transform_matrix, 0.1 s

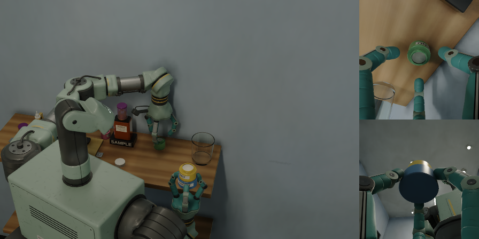R 374 -100 159, 1 0 100, -83 55 0, 52, tips 0 -34 146, 30 16 146, -30 17 146. L 617 164 62, -1 0 -100, 21 98 0, 68, tips 0 42 147, 36 -21 146, -36 -21 147. Base. Camera -537 -597 1165, 69 40 -60, 53 -85 3
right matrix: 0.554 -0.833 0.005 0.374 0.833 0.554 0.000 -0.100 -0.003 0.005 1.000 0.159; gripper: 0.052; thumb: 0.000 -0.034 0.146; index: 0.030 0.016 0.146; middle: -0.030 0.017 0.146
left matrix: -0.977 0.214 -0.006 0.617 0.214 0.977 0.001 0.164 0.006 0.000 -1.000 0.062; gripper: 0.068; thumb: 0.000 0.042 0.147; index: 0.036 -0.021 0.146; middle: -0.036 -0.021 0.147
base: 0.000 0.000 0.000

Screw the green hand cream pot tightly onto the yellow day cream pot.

right gripper: 0.037; thumb: -0.001 -0.012 0.138; index: 0.009 0.003 0.138; middle: -0.007 0.000 0.135
left matrix: -0.977 0.214 -0.006 0.617 0.214 0.977 0.001 0.164 0.006 -0.001 -1.000 0.062; thumb: 0.000 0.041 0.147; index: 0.036 -0.022 0.146
